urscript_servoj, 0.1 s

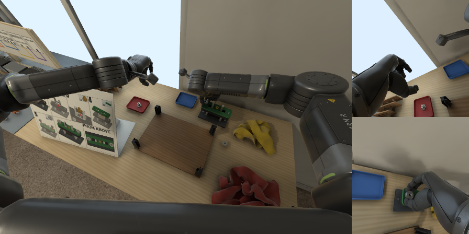R joints 81 22 -100 89 48 -93 119, 529 -127 98, 1 0 -100, 68 -73 0, 17, tips 14 31 124, 24 61 126, 7 65 125, -10 42 57, -22 42 51. L joints 82 50 -86 122 31 -65 71, 516 131 251, 35 -7 -93, -91 21 -36, 26, tips 15 -18 125, 15 -75 126, 6 -43 74, -10 -40 66, -21 -39 60. Torso joints 343. Base. Head 2 55. Camera 71 4 623, 56 2 -83, 4 -100 0
servoj([1.4151, 0.3894, -1.7480, 1.5603, 0.8348, -1.6309, 2.0788]) # right
rq_move(209) # right
set_thumb([0.014, 0.031, 0.124]) # right
set_index([0.024, 0.061, 0.126]) # right
set_middle([0.007, 0.065, 0.125]) # right
set_ring([-0.010, 0.042, 0.057]) # right
set_little([-0.022, 0.042, 0.051]) # right
servoj([1.4381, 0.8655, -1.4947, 2.1226, 0.5325, -1.1402, 1.2365]) # left
rq_move(186) # left
set_thumb([0.015, -0.018, 0.125]) # left
set_index([0.015, -0.075, 0.126]) # left
set_middle([0.006, -0.043, 0.074]) # left
set_ring([-0.010, -0.040, 0.066]) # left
set_little([-0.021, -0.039, 0.060]) # left
set_torso([0.343])
set_base([0.000, 0.000, 0.0000])
set_head([0.0363, 0.9611])

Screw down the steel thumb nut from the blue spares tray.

servoj([1.3853, 0.2953, -1.6974, 1.4063, 0.9233, -1.7873, 2.2801]) # right
rq_move(206) # right
set_thumb([0.014, 0.030, 0.124]) # right
set_index([0.024, 0.062, 0.125]) # right
set_middle([0.007, 0.066, 0.125]) # right
set_ring([-0.010, 0.041, 0.057]) # right
set_little([-0.021, 0.041, 0.051]) # right
servoj([1.4350, 0.8663, -1.4957, 2.1241, 0.5278, -1.1395, 1.2390]) # left
set_middle([0.006, -0.043, 0.073]) # left
set_ring([-0.010, -0.040, 0.065]) # left
set_torso([0.345])
set_base([0.000, 0.000, 0.0003])
